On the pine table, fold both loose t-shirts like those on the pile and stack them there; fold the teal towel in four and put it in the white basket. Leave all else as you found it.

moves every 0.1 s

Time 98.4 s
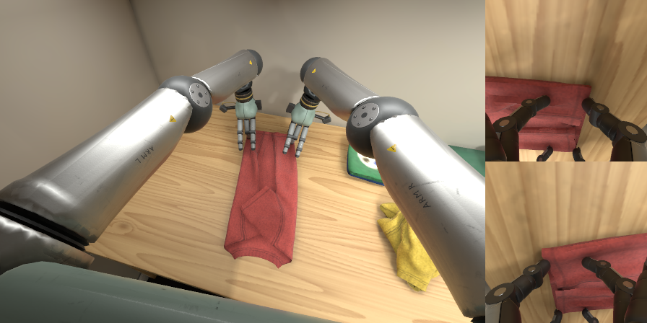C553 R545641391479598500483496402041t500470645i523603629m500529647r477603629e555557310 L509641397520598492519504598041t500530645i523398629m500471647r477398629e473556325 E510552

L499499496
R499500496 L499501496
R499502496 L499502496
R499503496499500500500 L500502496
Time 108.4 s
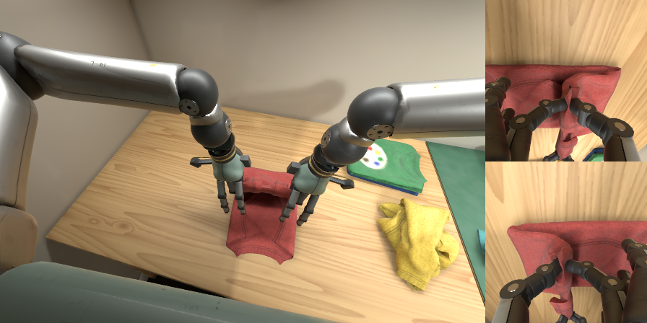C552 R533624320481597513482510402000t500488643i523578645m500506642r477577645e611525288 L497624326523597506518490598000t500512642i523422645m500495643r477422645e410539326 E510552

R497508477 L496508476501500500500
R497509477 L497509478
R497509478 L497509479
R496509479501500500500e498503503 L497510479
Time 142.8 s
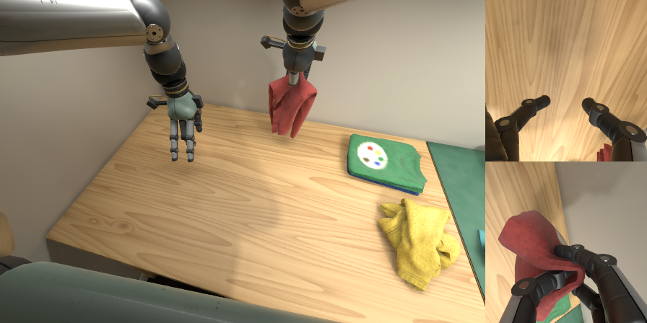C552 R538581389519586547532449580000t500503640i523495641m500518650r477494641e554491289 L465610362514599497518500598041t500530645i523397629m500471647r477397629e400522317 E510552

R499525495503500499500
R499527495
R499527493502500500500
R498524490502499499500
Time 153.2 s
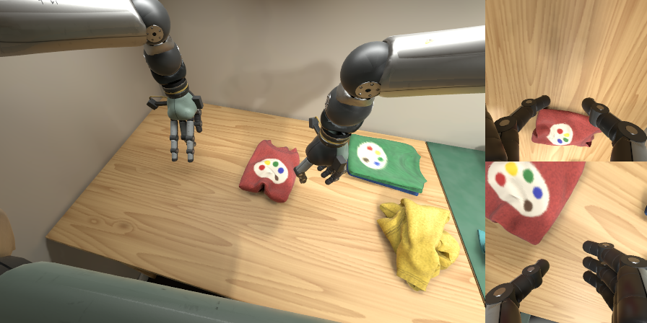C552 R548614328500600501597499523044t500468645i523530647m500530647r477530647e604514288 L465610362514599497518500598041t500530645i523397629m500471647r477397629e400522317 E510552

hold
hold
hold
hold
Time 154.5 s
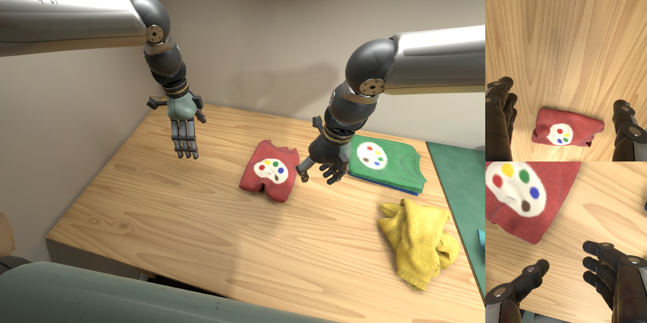C552 R548614328500600500598500522044t500468645i523530647m500530647r477530647e604514288 L465610362514599497518500598126t500575646i523425646m500426647r477425646e400522317 E510552

R500499498500501500500 L501499498t500499499i500503500m500502500r500503500
R499500497500505500500 L504501495501501500500t500497501i500502501m500502501r500502501
R498502497500509500500 L507502492502501499500t500491503i500505502m500505502r500505502
R497502496500512500500 L509502491503501499500t500498500i500502500m500502500r500502500
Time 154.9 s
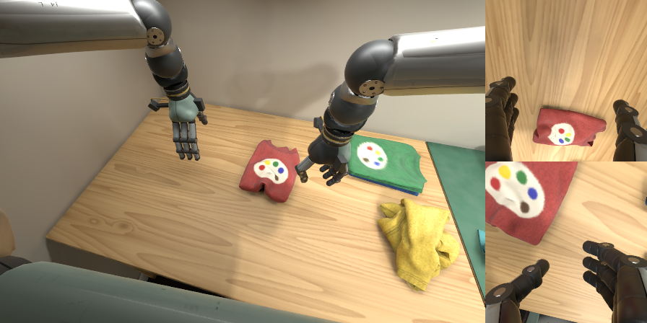C552 R548614327500600500599500514044t500468645i523530647m500530647r477530647e604514288 L466611360514599499519499598126t500573646i523428647m500428648r477427647e399523316 E510552

R496502496500513500500 L510502491503502499500t500498499i500503499m500503499r500504499
R496502496501513500500 L510503491503503499500t500500498i500502499
R496502496501513500500i500499500 L510503490503502499500t500499498i500503499m500502499r500503499
R497502495500513500500 L511502490503502500500t500497499i500504500m500504500r500504500
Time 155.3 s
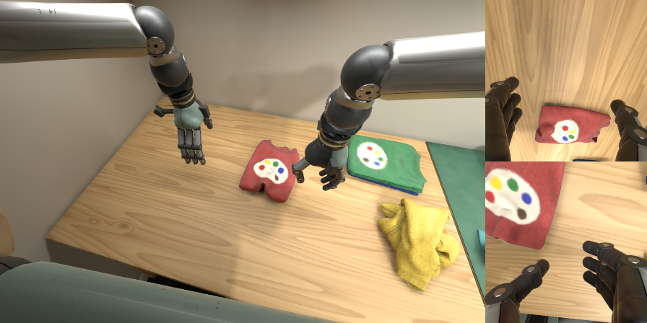C552 R546616326500600500600500495044t500468645i523530647m500530647r477530647e604516289 L471612357516599503522494597120t500570645i523432647m500432647r477432647e399524316 E510552

R497502495500514500500 L511502490503502500500t500497500i500504500m500504500r500505500
R496502496500514500500 L512503489503503499500t500496500i500504500m500504500r500505500e503499501
R496503496500515500500 L512503489503503499500t500495500i500504500m500504500r500505500
R496503495500516500500 L512503489503503499500t500492500i500504500m500504500r500505500
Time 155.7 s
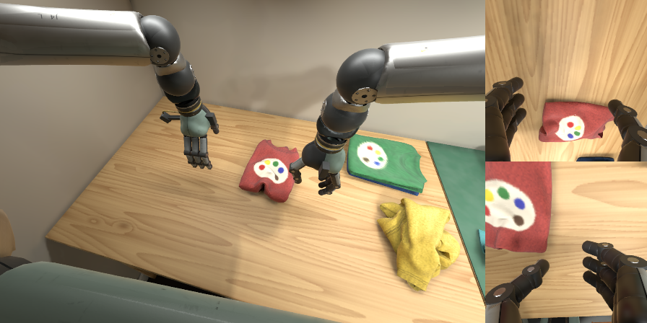C552 R544617325500600500596500473044t500468645i523530647m500530647r477530647e604518290 L476613353516598506526489596111t500566645i523437647m500437647r477438647e400523317 E510552

R495503494500516500500t500501500m500499500r500499500 L512504488504502499500t500496500i500505500m500505500r500505500
R495503494500516500500 L512504488504502499500t500495500r500505500
R495503495501517500500e497502503 L512503488504503499500t500493500i500505500m500505500r500505500
R495503496501517500500 L512504488504503499500t500491500i500507500m500507500r500505500
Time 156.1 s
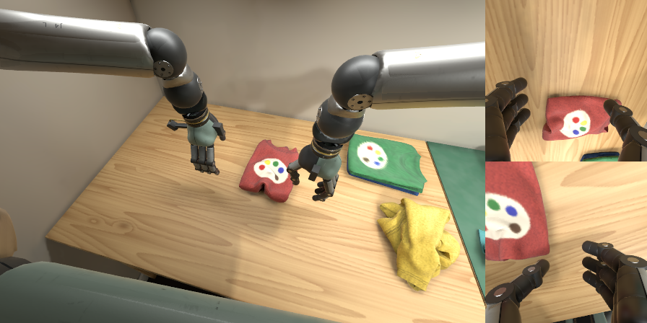C552 R542618323500600500586500449043t500469645i523530647m500529647r477529647e603519291 L481615348518598511529484594100t500559645i523442647m500442647r477444647e401524318 E510552

R494503495500517500500 L512505487504503499500t500492500i500505500m500505500r500505500
R494504495501517501500 L512505488503503499500t500493500i500506500m500507500r500505500
R494504495503517502500 L511505488503503500500t500494500i500505500r500505500
R494504495505517502500 L511505488504503500500t500494500m500504500r500505500
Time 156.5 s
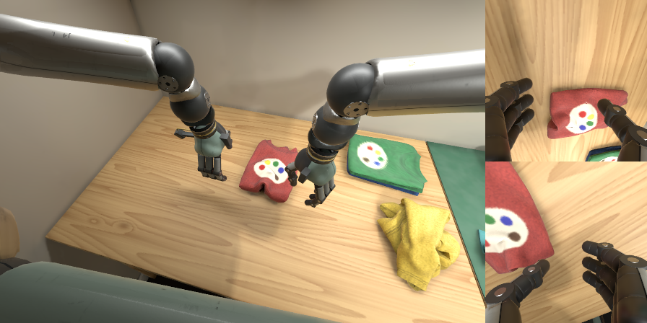C552 R540620321499600502570502429042t500469645i523530647m500529647r477529647e603522292 L486618343520597515533479592084t500551645i523449647m500450647r477450647e403525319 E510552

R493505494507517503500 L511505488505503500500t500493500i500505500m500504500r500505500
R493505494507516503500 L509506489504502501500t500493500m500504500r500505500
R493504495507515502500 L509506489504502501500t500493500i500505500m500506500r500505500
R493504496506515502500 L509506490504502501500i500504500r500505500
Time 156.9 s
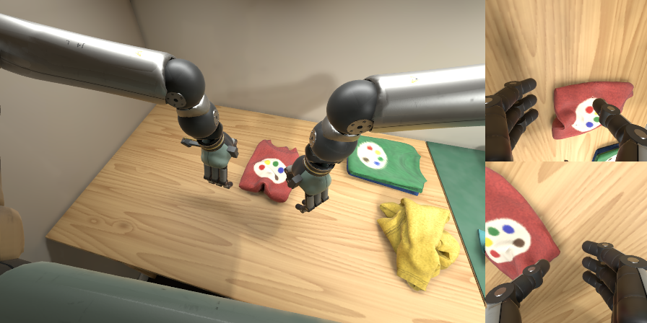C552 R537622320497599512553511416042t500469645i523529647m500529647r477529647e604524293 L490620339519596520536474589074t500545646i523453647m500453647r477455647e408525322 E510552

R493505496506515503500 L508506490503503501500t500495499i500506500m500505500r500505500
R493505496506515503500e494502505 L507506490503503501500m500505500r500505500e513498504
R493504496506514502500 L507505490504502501500t500496500i500505500m500505500r500505500e513499505
R493504496506513502500 L507505491504502500500t500496500i500505500m500505500r500505500e513502505
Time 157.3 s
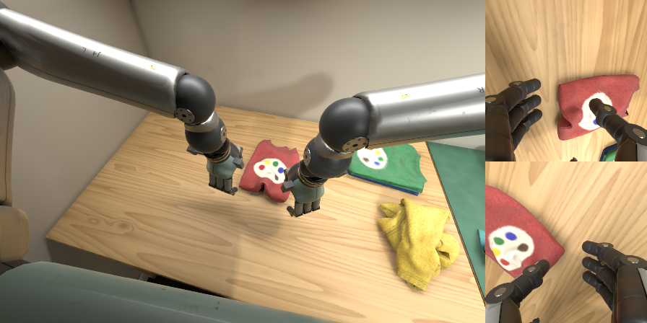C552 R533625319497597522529522407042t500469645i523529647m500529647r477529647e601525295 L493624335519595525540469586062t500540645i523459647m500460647r477461647e413525324 E510552

R493504496506512502500 L507505491503502500500t500495500i500505500m500505500r500505500
R494504496505512502500 L507505491503502501500i500505500m500505500r500505500
R494504496505512502500 L507505492503502501500t500495500i500505500m500505500r500505500
R494504496505512502500e482495507 L506505492503502501500i500505500m500505500r500504500
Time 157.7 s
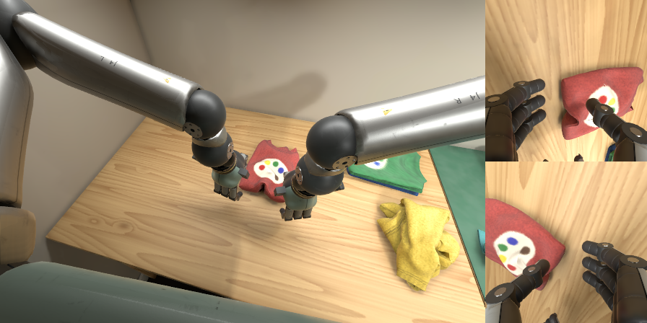C552 R530627317499595530510530405042t500469645i523529647m500529647r477529647e596527299 L496626331519594529543465583053t500535645i523465647m500465647r477466647e419526326 E510552

R494503497505511502500e478488506 L505504492503501501500t500494499i500503499m500503499
R494503497505511501500e479491507 L505504492503501500500t500484496i500508498m500508498r500508498
R495502497504510501500 L506504493502502500500t500498500i500503500m500503500r500503500
R497502497502506501500 Lt500495499i500504500m500503500r500503500
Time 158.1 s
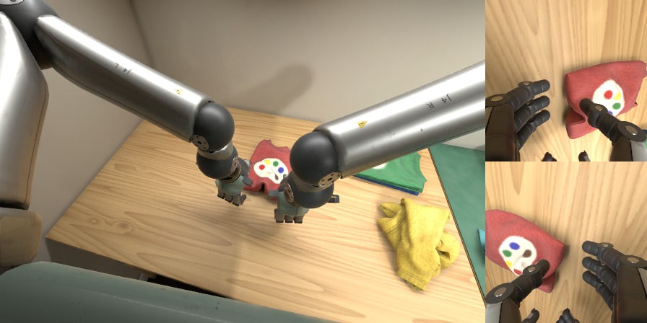C552 R528628317503593537494537407042t500469645i523529647m500529647r477529647e586523302 L499628328519593532545463581036t500525643i523471646m500471646r477472646e425526328 E510552

L502500498501500500500t500505502i500500501m500500501r500499501
Lt500504501
hold
R500499500t500501500i500499500r500499500 L500500500t500502500
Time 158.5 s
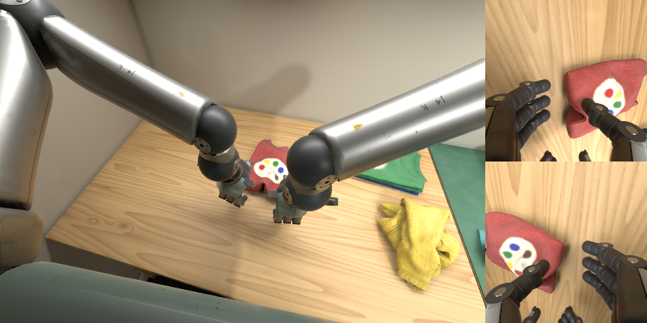C552 R528629316503593537492537408042t500469645i523529647m500529647r477529647e586523302 L499628328519593533545462581040t500529645i523471647m500471647r477472647e426526328 E510552

R498503504 L502503503500501500500
R497507509501501500500t500502500i500498500m500498500r500498500 L505507506t500499500i500502500m500501500r500501500
R496509512 L507510508500502501500t500497500m500502500r500502500
R496511513500501500500 L508511508500503501500t500499500m500501500r500501500
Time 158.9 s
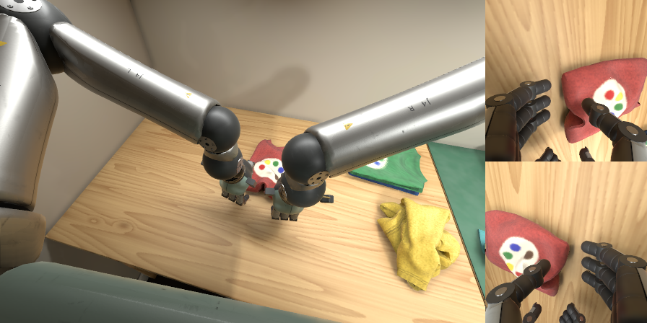C552 R527631320503593538492538408040t500470645i523528647m500528647r477528647e585526303 L501632331519593532547462580040t500529645i523472647m500472647r477472647e427529329 E510552

R498513511 L506512507t500498500i500501500m500501500r500501500
R499514508 L504514506500501500500t500500501
R500514506 L503515505
R500513504 L502513504
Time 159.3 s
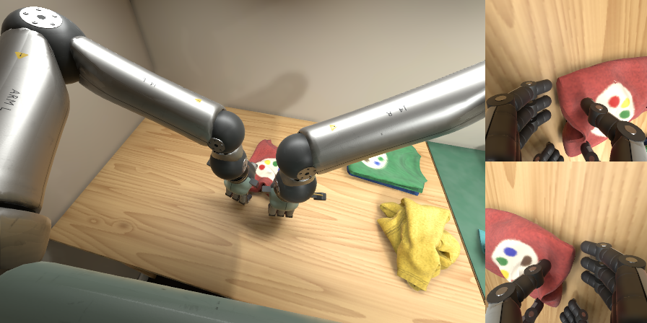C552 R526638325504593537491537408039t500471645i523528647m500527647r477527647e584531305 L503638334519593532549463579038t500529645i523473647m500473647r477473647e429534330 E510552

R501508502 L501507502
hold
L500499499t500500499
hold
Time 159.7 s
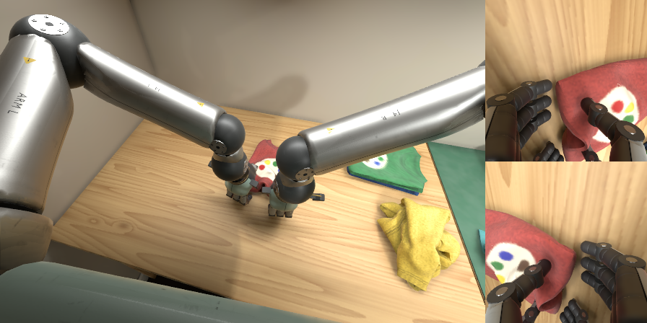C552 R526640325504593537491538408039t500471645i523528647m500527647r477527647e584533305 L504640335519593532549463579038t500529645i523473647m500473647r477473647e429536330 E510552

hold
hold
hold
R500500499500501500500 L500500499
R500501499
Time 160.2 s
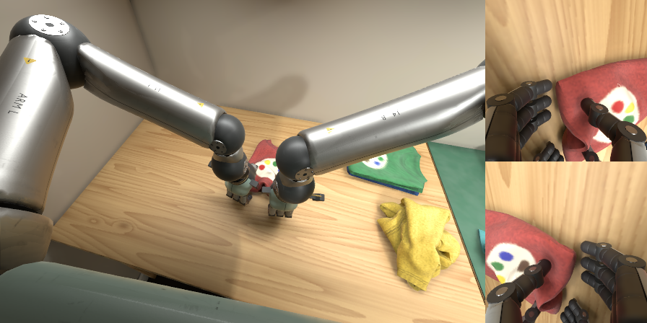C552 R526640325504593537491538408039t500471645i523528647m500527647r477527647e584533305 L504640335519593532549463579038t500529645i523473647m500473647r477473647e429536330 E510552

L500501499
R500501500 L501501499
hold
R500501499 L501500500
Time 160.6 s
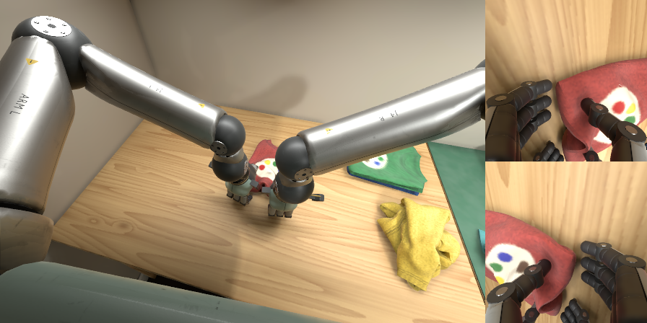C552 R526641326504593537490537408039t500471645i523528647m500527647r477527647e584533305 L504641335519593532549463579038t500529645i523473647m500473647r477473647e429536330 E510552

R500501499 L500501500
hold
hold
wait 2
R500500500t500502499i500499499m500498499r500499499 L500499498500500499500
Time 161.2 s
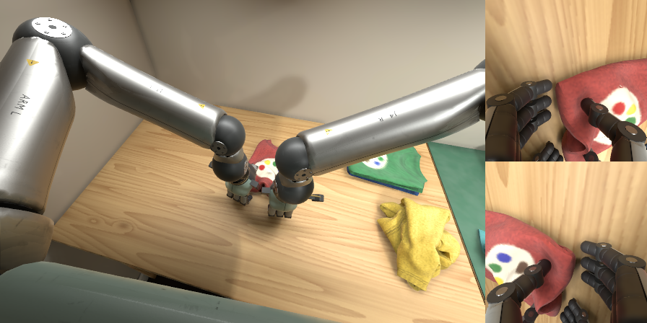C552 R526641326504593537490538408039t500471645i523528647m500527647r477527647e584534305 L504641335519593532549463579038t500529645i523473647m500473647r477473647e429536330 E510552

R500501500501500500500t500506499i500497499m500496499r500497499 L499500497501500498500t500497500i500502500m500502500r500502500
R500502499502500500500t500504500i500497500r500497500 Lt500499500m500501500r500501500
R500502499502499500500t500502500i500499500m500499500r500499500 L500500500502500499500i500501500
R501502501502500500500t500505499i500498500m500497500r500497500 L501500501502500499500t500497500i500502500m500502500r500502500
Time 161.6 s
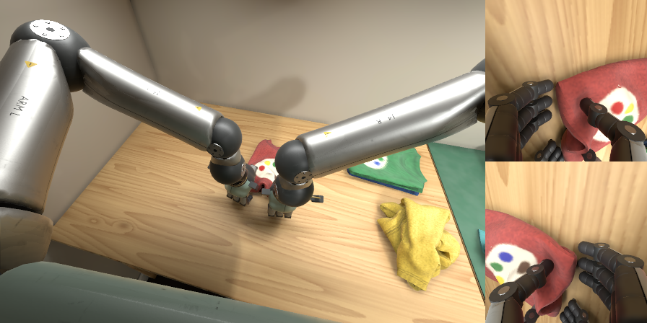C552 R526642326504592539491540409032t500475645i523524646m500524646r477524646e584534306 L504641335522592534548460578036t500527645i523475647m500474647r477474647e428537330 E510552

R501501502502500500500t500508497i500496499m500496499r500496499 L501501501t500499500m500501500r500501500
R501501501502500499500t500507498i500497500r500497500 L501501501502500499500t500496500i500505500m500505500r500504500
R500501501t500507499i500496500m500496500r500497500 L501500501t500496500m500505500r500505500
R500500501502500500500t500505499m500497500r500498500 L501500501501500499500i500505500
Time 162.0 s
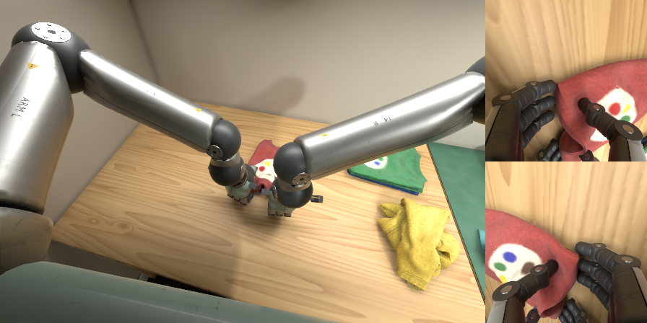C552 R526642327504591541491542410021t500482643i523520646m500520646r477520646e583535306 L504642336523591535547458577028t500524645i523479647m500478646r477478646e427538330 E510552

Ri500497500m500497500r500498500 L501500501502500499500t500496500m500504500r500504500
R501500501502500500500t500504499i500497500m500497500r500497500 L501500500t500496500i500504500m500504500r500504500
R500500501502500500500m500497500r500497500 L502501500502500499500t500496500
R500500501502500500500i500498500 L502501501t500496500i500504500m500504500r500504500
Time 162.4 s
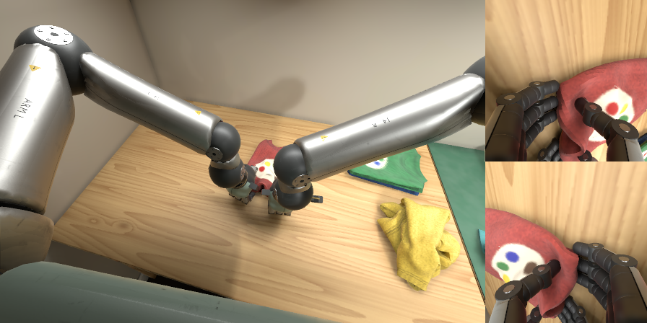C552 R527642328504590544491544411015t500484643i523517646m500517646r477517645e583535306 L505642336524589538547455576020t500520645i523483647m500482646r477483646e427539330 E510552

R500501501502500500500t500503500i500498500m500497500r500498500 L501501501501500499500t500500501i500501500m500501500r500500501
R500501501502500500500t500503500i500498500r500498500 L501501501502500499500t500497499i500502499m500502499r500502499
R500501502502500499500t500503500m500498500r500498500 L501501501t500493498i500504499m500504499r500503499
Rt500504500i500498500m500498500r500498500 L501501501501500499500t500491497i500505499r500504499
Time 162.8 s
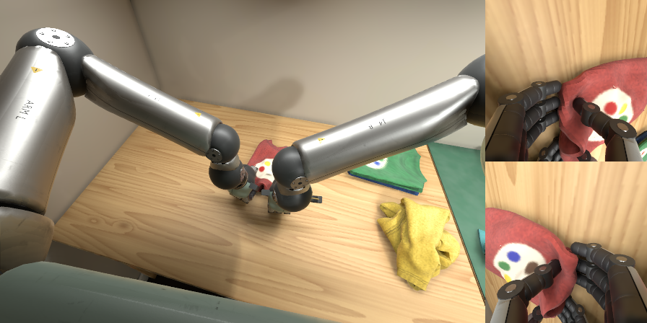C552 R527643329505589546491547412011t500486643i523515645m500514646r477515645e582536307 L505643337525588539546453575013t500516644i523486646m500485646r477486646e427540331 E510552

R501501501502500500500t500504499m500497500r500498500 L501501501502500499500
Ri500498500r500498500 Li500503499m500503499
R501501499502500500500t500504499i500498500m500497500r500498500 L501501499501500499500t500496499m500503500r500502500
R500502499r500498500 L501501499502500499500i500502500
